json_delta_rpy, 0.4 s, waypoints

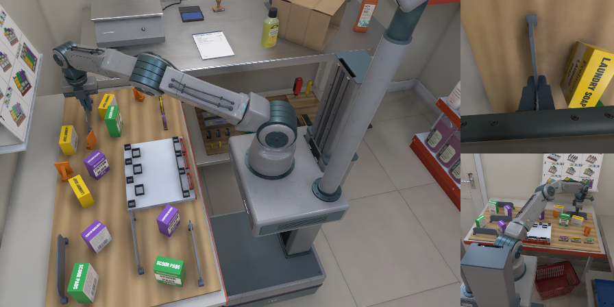R 646 -377 56, 0 0 -100, -100 -1 0, 3. Base. Camera 379 640 918, -18 -62 -77, -97 23 4

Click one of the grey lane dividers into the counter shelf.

{"arm": {"position": {"x": 0.0, "y": 0.0, "z": 15.0}, "rotation": {"roll": -0.1, "pitch": -0.1, "yaw": 0.1}, "grip": 0.00}, "base": {"forward": 0.3, "left": 0.0, "turn_left": 0.0}}
